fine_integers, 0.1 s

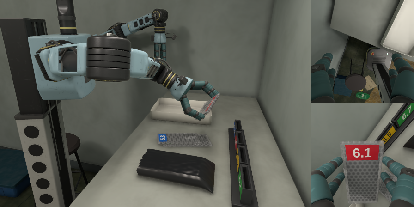R 546 -241 160, 80 -33 -50, -60 -39 -69, 76, tips 19 -45 131, 19 47 131, -19 47 131, -19 -45 131. L 444 301 244, 0 0 -100, 0 -100 0, 112, tips 19 66 131, 19 -66 131, -19 -66 131, -19 66 131. Base. Camera 312 -908 412, 8 94 -34, 100 -9 0
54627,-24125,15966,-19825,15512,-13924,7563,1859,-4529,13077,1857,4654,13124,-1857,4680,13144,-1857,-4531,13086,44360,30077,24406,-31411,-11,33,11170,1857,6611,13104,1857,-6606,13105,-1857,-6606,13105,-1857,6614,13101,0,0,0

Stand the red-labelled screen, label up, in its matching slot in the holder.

56698,-24908,16837,-21345,12635,-16631,6071,1859,-3955,13087,1857,3601,13083,-1857,3848,13154,-1857,-3679,13095,44358,30079,24408,-31410,-19,21,11170,1857,6611,13104,1857,-6606,13105,-1857,-6606,13105,-1857,6614,13101,1,3,4
